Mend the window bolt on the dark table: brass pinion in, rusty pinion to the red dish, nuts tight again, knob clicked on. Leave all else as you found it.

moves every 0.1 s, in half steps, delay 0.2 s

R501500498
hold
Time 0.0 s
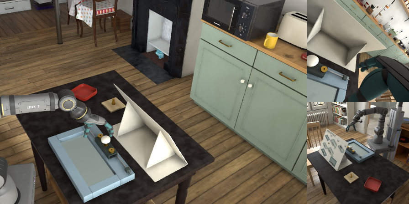C536 R465719488500600500597500523080t513490603i520589604m505590605e367674450

Ri501500500
Rm501500500
Ri502500500m502500500
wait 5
B500501505
B501504517
B501507534
B501510549
B501512561
B502514567
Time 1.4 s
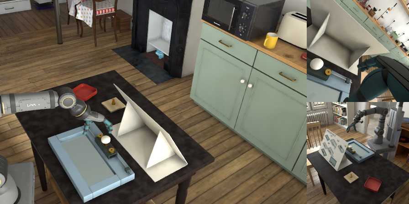C536 R462719497500600500596500529080t513490603i520589604m505590605e367674454

B502514569
B502513566
B501512559
B501510547
B501506531
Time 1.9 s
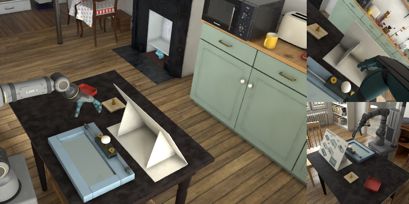C536 R446719527500600500586500551080t513490603i520589604m505590605e364674463

hold
hold
hold
hold
R516512477t500502501i500495501m500497500
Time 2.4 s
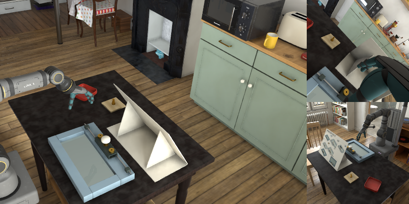C536 R439719536500600500582500557080t513490603i520589604m505590605e363674464

R533526453t500508501i500489501m500492500
R551540425500502500500t500512501i500486501m500488500
R561548410t500512501i500489500m500488500
R566552401500502500500i500496500m500494500
R566552401500502500500t500505499i500498500m500495500
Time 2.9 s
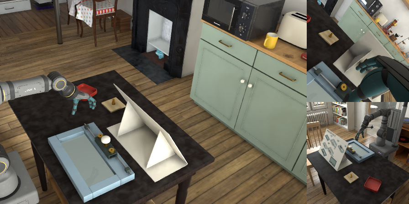C536 R445725527500600500582500557068t513497604i520576606m505580605e362674463

R557544414t500502498
R545534434500502500500t500505500i500493499m500492499
R527520461t500499500i500499500m500498500
Rt500509500i500497500m500496500
Rt500499499i500503500m500502500
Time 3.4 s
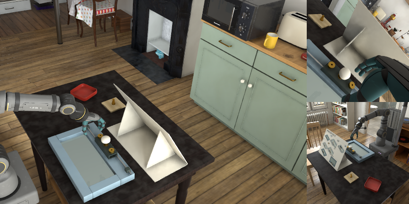C536 R458735507500600500583500556051t513507605i520570605m505571605e366674463

Rm500502500
R500500500
R503502503t500498500
R515512519
R530526538
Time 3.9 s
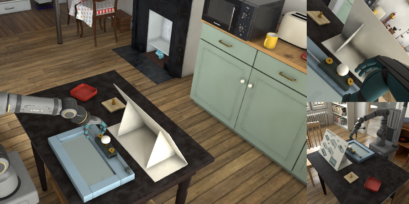C536 R458735506500600500583500556053t513506604i520572605m505572605e366674463

R543540555
R549548564
R539558554
R526564536
R512564516
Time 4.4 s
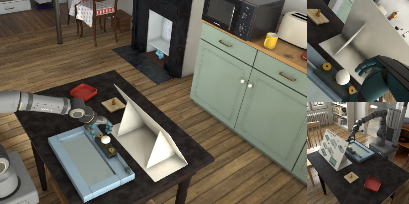C536 R466743516499600500583501556054t513506604i520572605m505572605e378675471

R505556506
R501536499
hold
hold
hold
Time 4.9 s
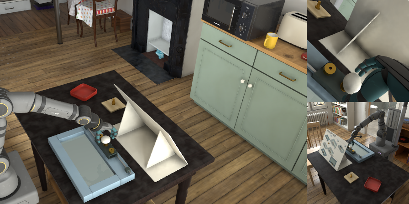C536 R469755519500600500583500556054t513506604i520572605m505572605e382676475

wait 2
Rt500506500i500494500m500495500
hold
Rm500495500
Rt500504500i500495500m500495500
Rt500504500i500495500m500495500
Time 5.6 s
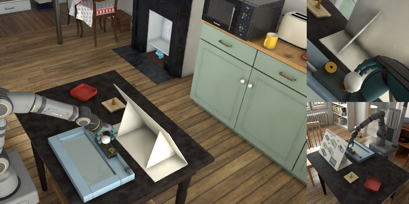C536 R469755519500600500583500556044t513511604i520567605m505568605e382676475

Rt500504500i500495500m500495500
Rt500504500i500501500m500498500
R500500500t500504500m500501500
Rt501514498i499492499m500493498
Rt502528492i499484497m500485495
Rt503528491i499483497m500484495
Rt503529490i498483496m500484495
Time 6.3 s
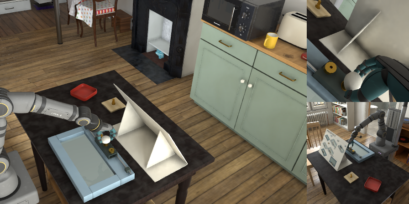C536 R469755519500600500583500556035t513517605i520564605m505564605e382676475

hold
R500498500t504533487i498481495m499482494
R501496501t504534486i498480495
R501494501t504536485i498479494m499481493
R501490501t505538483i497478494m500480492
R500488500t505540482m500479492
R500488500
R500488500
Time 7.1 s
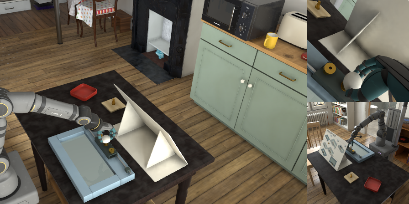C536 R469753519500600500583500556032t513518604i520563605m506562605e382676474

R500482500
R501478499
R501476499
R501478499
R500484500
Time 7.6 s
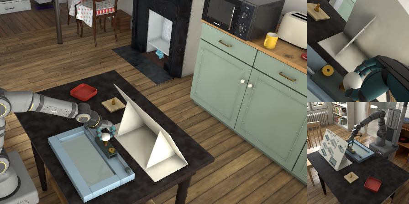C536 R469750519500600500583500556032t512517605i520563605m506562605e381676474

hold
hold
hold
R500488473
R496480443
R494482408
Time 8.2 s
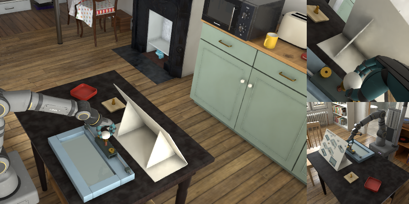C536 R468748519500600500583500556032t513517605i520563605m506562605e380675473

R491496388
R489504376
R489510376
R491528388
R494550408
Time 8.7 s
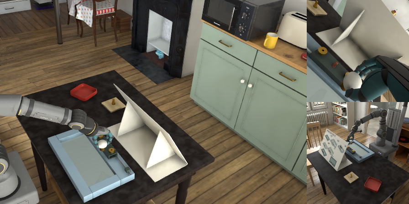C536 R466746496500600500583500556032t512517605i520563605m506562605e372674466

R496572443
R498582474497500500500
R500576494t506540481i498478493
R501558499
R501532499
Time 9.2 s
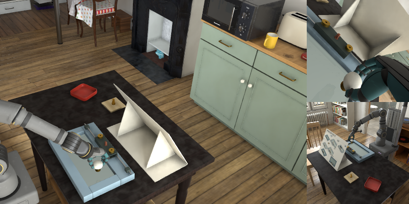C536 R465759481500600500583500556032t513517605i520563605m506562605e377675467

R500514500
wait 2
Rt504531488i497483495m499484494
Rt501511498i499494499m499494499
R500502500500498500500t500499500i500501500m500501500
Rt500499500i500501500
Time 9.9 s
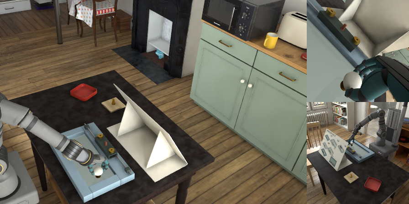C536 R465765481500600500583500556033t513517604i521563605m506562605e379675468

R500502500501498501500t500499500i500502500m501502500
R501496501t500499500i500502500m500502500
R501476501t500494500i500505500m500505500
R501454504500502500500t500489499i499509500m500510499
R507438513499510499500t500493500i499506500m499507500
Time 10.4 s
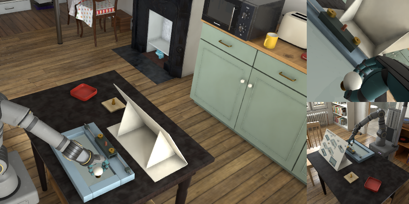C536 R465764481500600500582500557040t513513605i522567605m506566605e379675467

R513438529500518500500t500497500i499501500m499502500
R525456556500532500500
R534476581500544500500t500501500m500498500
R540488596500552500500t500501500
R542490601501552499500
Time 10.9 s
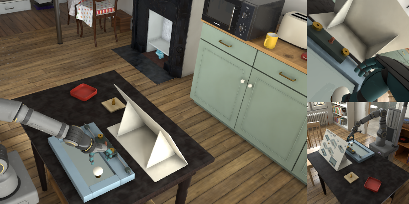C536 R468753490500600499591501541052t513507604i521571605m505571605e375674467

R538492588501548499500
R529494569501538499500
R518496540501524499500
hold
hold
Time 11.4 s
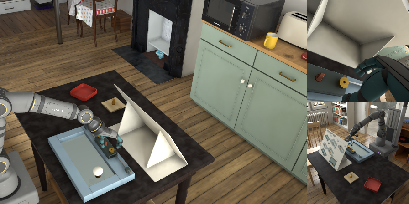C536 R476751508500600500600500509051t513507604i521571605m505571605e382676475

hold
hold
R518514516t500505500i499495500m500495500
R534528534
R535546538t500505500i500495500m500495500
R526550525t500504500i500496500m500496500
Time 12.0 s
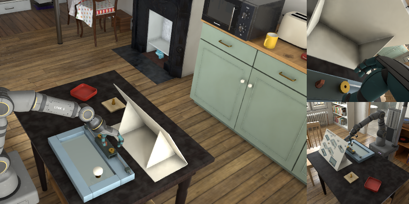C536 R478752510500600500600500508047t513509605i520569605m505568605e386678478

R504536499t500504500
R492516477t501517497i499491499m500492498
R486502467t500502500i500498500m500499500
R488500467t498498500i500501500m500501500
R498500466t494491501
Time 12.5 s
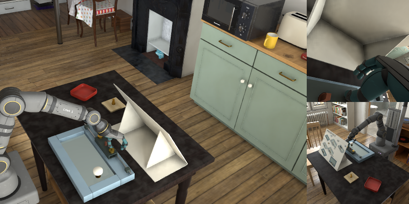C536 R481760512500600500600500508027t516521604i519561605m505561604e389679481

R507500466t491492501
R519500471t489496500
R528500483t490503499
R530500497t493506499
R527500508t496508499
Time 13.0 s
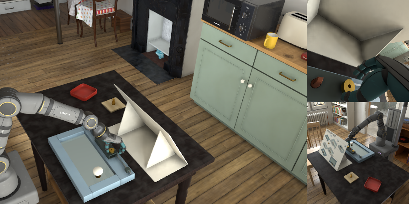C536 R481760506500600500600500508043t513508605i520563605m505563605e389679479

R519500518t501505500
R512498522t504505500
R502498526t506503501
R492500527t508502501
R484500523t509499501
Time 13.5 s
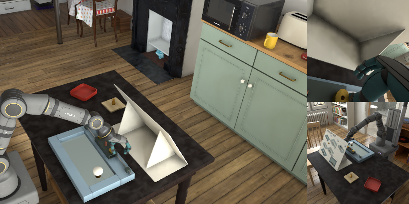C536 R486760508500600500600500508034t505516603i520563605m505563605e392681481

R477502516t509495501
R472502505t508491501
R471504492t505489502
R477502481t501487502
R487502474t497488501
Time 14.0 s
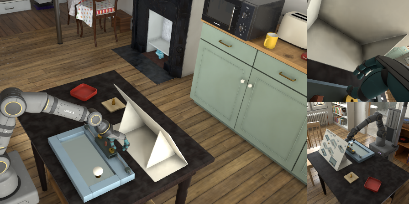C536 R482760512500600500600500508028t518523603i520563605m505563605e389680481

R498500472t495491500
R507500472t493494500
R516500477t492498500
R523500484t492503500
R527500494t493506500
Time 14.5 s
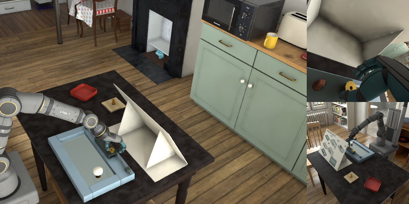C536 R480760507500600500600500508044t518506605i520563605m505563605e388679479

R527500505t495509500
R521500516t498511499
R515498525t501512499
R503498527t505511500
R493500528t508508500
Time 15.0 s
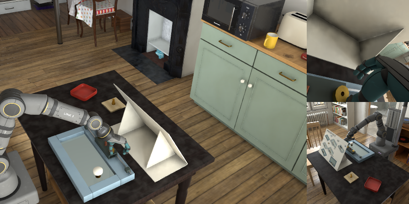C536 R485760506500600500600500508040t505510604i520563605m505563605e392681481

R484500523t510504501
R477502516t510498501
R472502505t508494502
R472502493t505491502
R478502482t502488502
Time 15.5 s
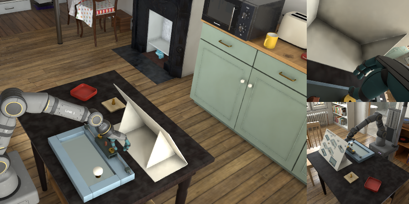C536 R484760511500600500600500508025t514526603i520563605m505563605e390680482

R487502474t498487501
R497502470t495488501
R507502469t493490500
R517500474t492495500
R525500483t491501500
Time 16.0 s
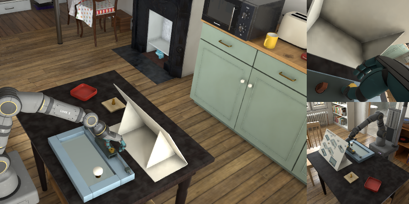C536 R480760508500600500600500508040t521511605i520563605m505563605e388679479

R527500494t491505500
R527500505t493509500
R521500516t496512500
R515498525t500512500
R505498528t504512500
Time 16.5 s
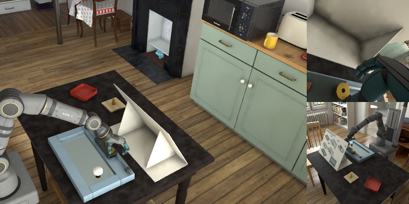C536 R485760506500600500600500508044t507506604i520563605m505563605e391680480

R493500528t508509500
R484502523t510505500
R475502515t510499501
R473502503t509494501
R472502493t506491502
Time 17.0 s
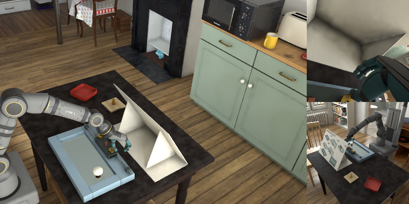C536 R485759511500600500600500508025t509525603i520563605m505563605e391680482

R478502482t503487502
R481502477t498485502
R480502478t495486501
R475502485t493489501
R479502492t492494500
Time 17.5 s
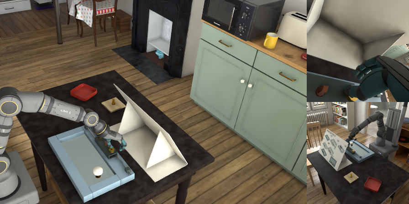C536 R480760509500600500600500508034t522517604i520563605m505563605e387678479

Rt495501500
Rt497505500
Rt499505500
hold
R503500497
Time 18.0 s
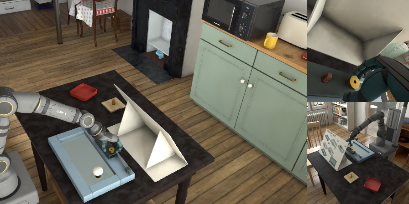C536 R476760508500600500600500508038t512512605i520563605m505563605e385678478

R510498485t500501500
R521498470
R534498466
R542500478
R541498503
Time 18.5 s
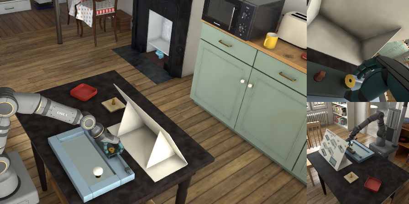C536 R479760504500600500600500508036t513515605i520563605m505563605e387678478

R532500525
R520498533
R510500532
R500500530t504500500
R492500529t507499500
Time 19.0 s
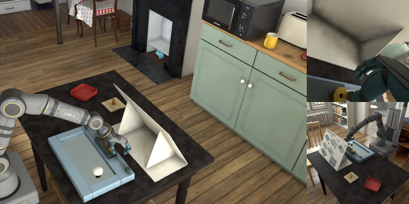C536 R486759507500600500600500508035t507516604i520563605m505563605e392681481

R482500525t509497501
R474502516t509493501
R470504503t507490502
R471504492t503489501
R478502482t499488501
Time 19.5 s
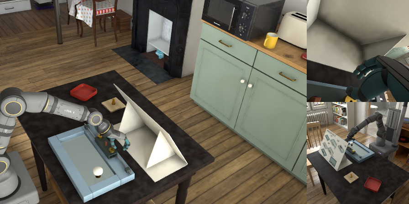C536 R483759512500600500600500508029t518521604i520563605m505563605e390680482

R487500474t496491501
R498498472t495495500
R508500473t494499500
R518500481t495502500
R525500488t495504500
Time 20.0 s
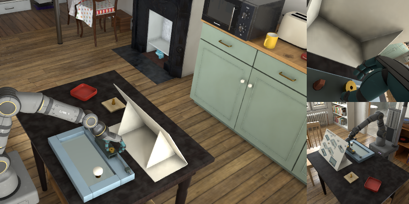C536 R480760507500600500600500508043t516508605i520563605m505563605e387678479

R526500498t497506500
R525500507t499508500
R519500518t501509500
R515498525t503510499
R505498528t506509499
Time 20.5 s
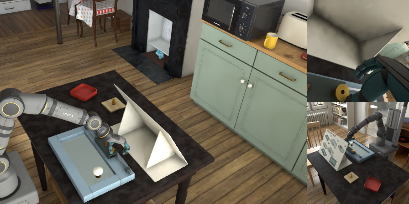C536 R485760506500600500600500508041t507510605i520563605m505563605e391680480

R495500530t508507500
R482502525t509502500
R474502516t508498501
R472502505t506494501
R473502492t504491502
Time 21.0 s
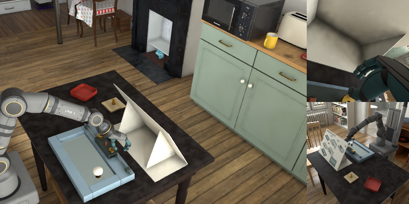C536 R484759511500600500600500508026t513525603i520563605m505563605e390680482

R479504484t500488502
R483504475t497487502
R478504479t494488501
R475502485t493491501
R480500494t491496500
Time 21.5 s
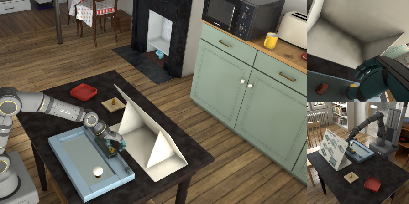C536 R479760509500600500600500508037t520513605i520563605m505563605e387678480

R489500500t496502500
Rt498505500
hold
hold
Rt500503500i500497500m500498500
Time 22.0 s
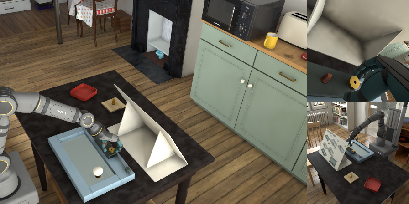C536 R476760508500600500600500508037t512514605i520563605m505563605e385677478

Rt500506499i500495500m500495500
Ri500495500
Rt500505500i500495500m500495500
Rt500504500i500495500m500495500
Ri500495500m500495500
Rt500504500i500499500m500500501
